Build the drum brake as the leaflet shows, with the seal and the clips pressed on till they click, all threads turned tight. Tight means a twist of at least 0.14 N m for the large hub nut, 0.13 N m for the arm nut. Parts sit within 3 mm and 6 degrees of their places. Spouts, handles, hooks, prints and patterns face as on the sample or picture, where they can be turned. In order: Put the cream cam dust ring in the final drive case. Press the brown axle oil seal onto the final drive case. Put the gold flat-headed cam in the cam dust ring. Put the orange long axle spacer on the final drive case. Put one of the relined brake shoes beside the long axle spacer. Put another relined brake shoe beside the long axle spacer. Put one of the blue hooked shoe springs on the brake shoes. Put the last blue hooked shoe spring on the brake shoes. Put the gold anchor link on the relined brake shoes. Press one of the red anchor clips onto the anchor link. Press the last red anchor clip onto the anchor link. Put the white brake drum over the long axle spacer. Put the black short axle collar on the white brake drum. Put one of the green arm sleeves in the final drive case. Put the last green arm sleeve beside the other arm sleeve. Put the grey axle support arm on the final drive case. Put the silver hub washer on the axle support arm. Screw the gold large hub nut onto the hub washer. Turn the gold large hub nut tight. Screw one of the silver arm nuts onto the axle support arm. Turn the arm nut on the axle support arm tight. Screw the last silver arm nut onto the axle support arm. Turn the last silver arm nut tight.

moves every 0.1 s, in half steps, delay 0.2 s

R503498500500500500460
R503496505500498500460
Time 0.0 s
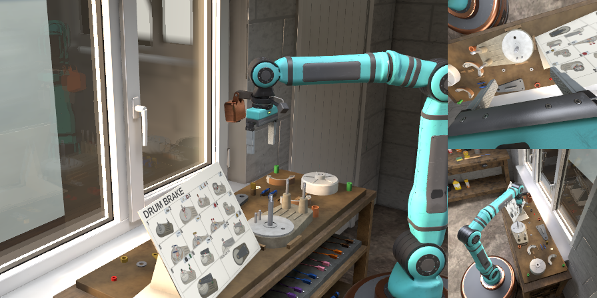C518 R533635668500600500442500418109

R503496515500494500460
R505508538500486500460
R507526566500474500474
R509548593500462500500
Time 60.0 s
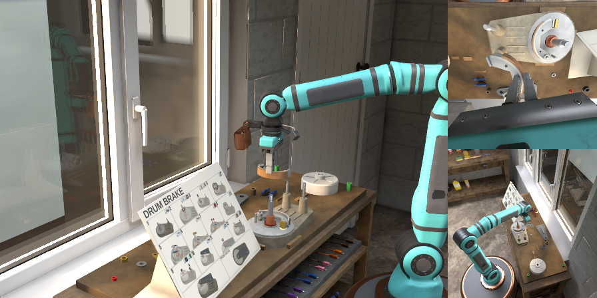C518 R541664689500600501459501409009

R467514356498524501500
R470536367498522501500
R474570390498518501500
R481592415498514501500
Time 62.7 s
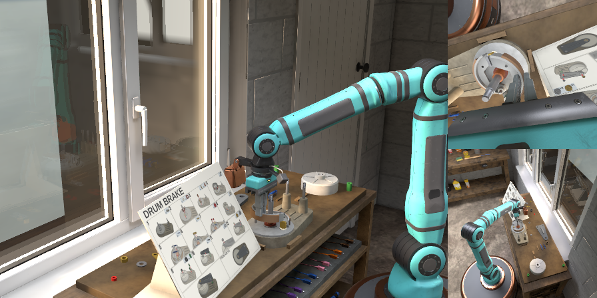C518 R533685655499600500441500419009

R503512500
R501512502
R501512502
R501512502
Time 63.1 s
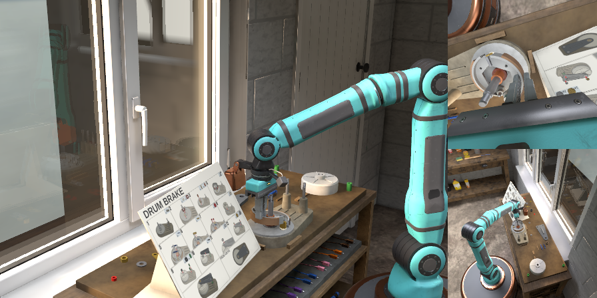C518 R533687655499600500441500419009

R503512500
R503512500
R503512500500498500500
R503512500
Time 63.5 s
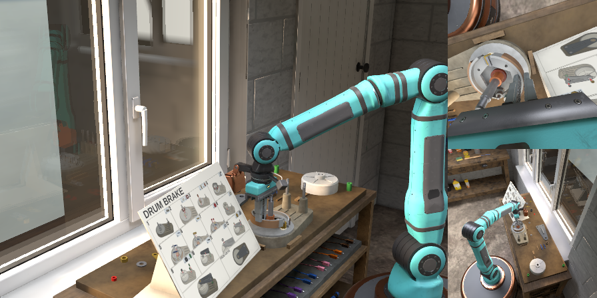C518 R533689655499600500441500419009

R503512500500498500500
R503512500
R503512500
R503508500
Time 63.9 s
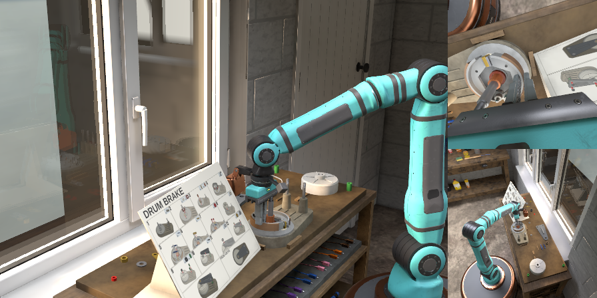C518 R533692655500600500442500419009

R503504500
hold
hold
R503498500
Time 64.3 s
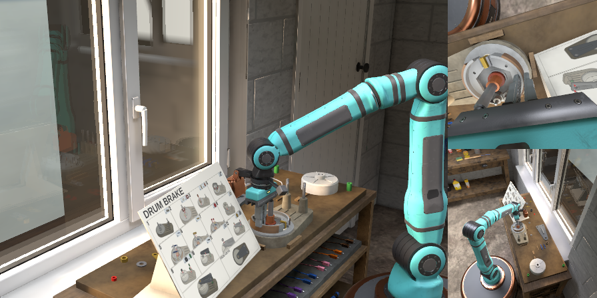C518 R533694655500600500442500419009

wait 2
R503498500498498501510
R503498500498498501508
hold
R503498500500500500500
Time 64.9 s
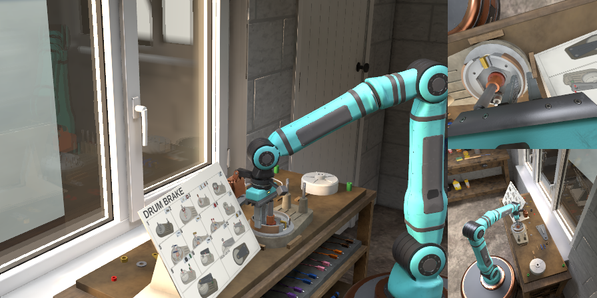C518 R533694655499600499442499418016

R503490500
R503476500
R503450500
R503422500
R501400504
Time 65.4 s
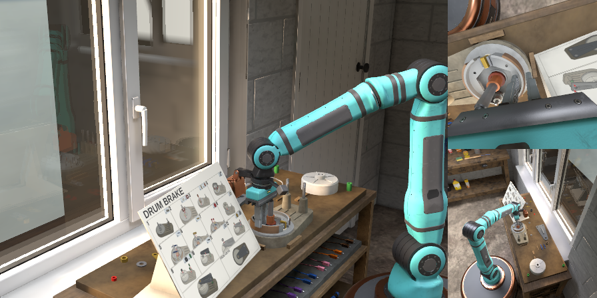C518 R533691655499600499442499418017

R504388512
R508398536
R516420567
R522454600
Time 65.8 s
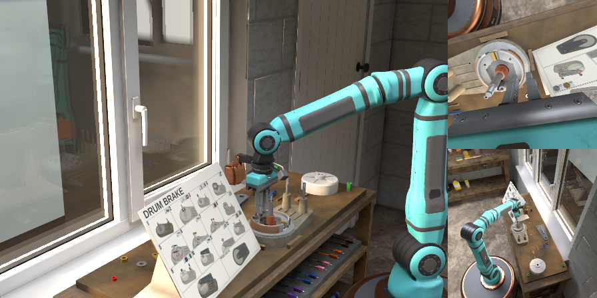C518 R533675657499600499442499418017

R526488624
R528516637
R530536643
R531546645503500500539
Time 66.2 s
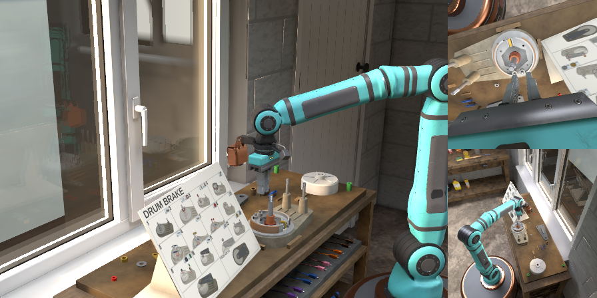C518 R536671674499600499442499418017

R531550645
R530550646
R530552646
R528552644502500499500
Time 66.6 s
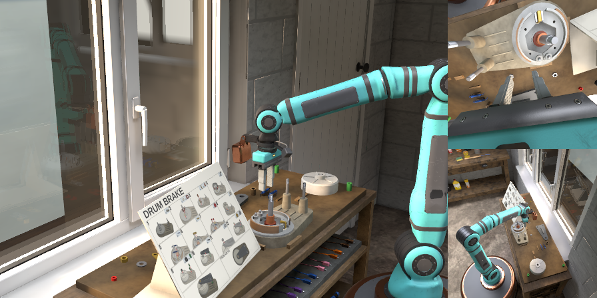C518 R540677694499600499442499418056

R530552643
R530552643
R531552645
R530552643
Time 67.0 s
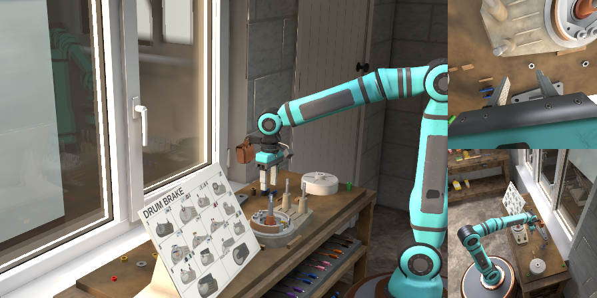C518 R545687719500600499442499418056

R530552643
R526546626
R521538603
R515524570
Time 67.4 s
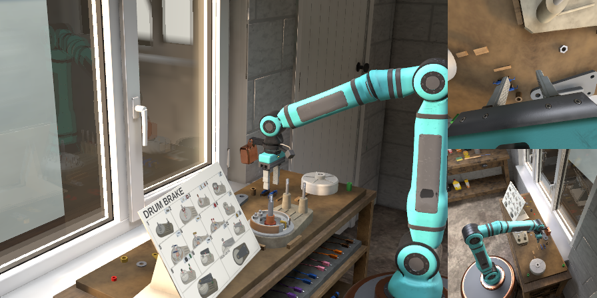C518 R549694739500600499442499418056

hold
R504506517
hold
hold
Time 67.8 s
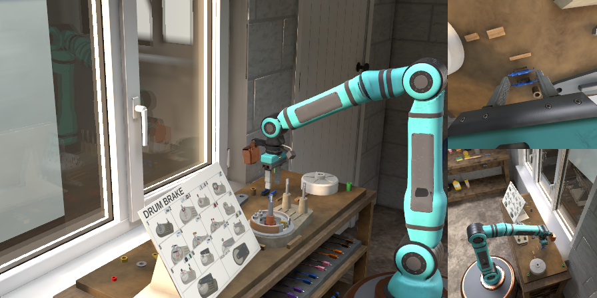C518 R551698750500600499442499418056

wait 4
R500498497
hold
hold
hold
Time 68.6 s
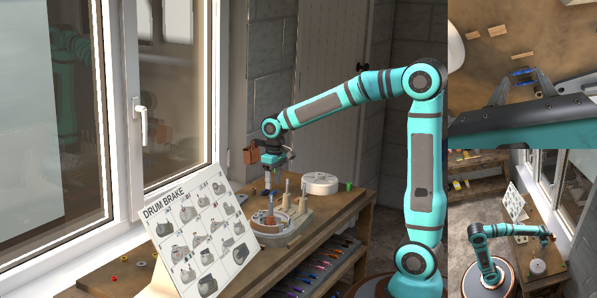C518 R551698750500600500442500418056

R502504499
R502512499
R503524500
R503532500
R503528500
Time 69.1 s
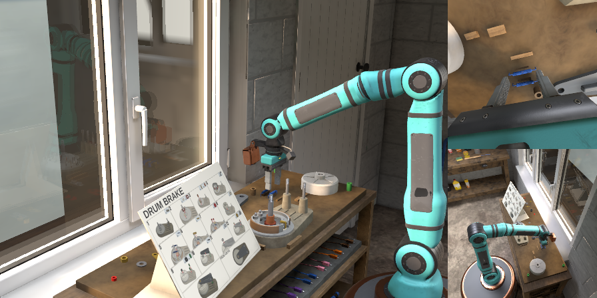C518 R551700750500600500442500418056

R500520500
R500510500
hold
hold
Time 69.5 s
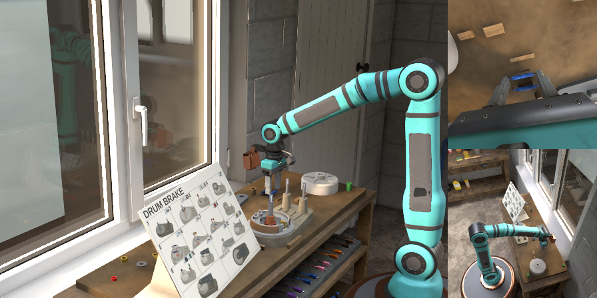C518 R551704750500600500442500418056

R502498499500500500460
R502498499500500500460
R502498499500500500460
R502498499500500500490
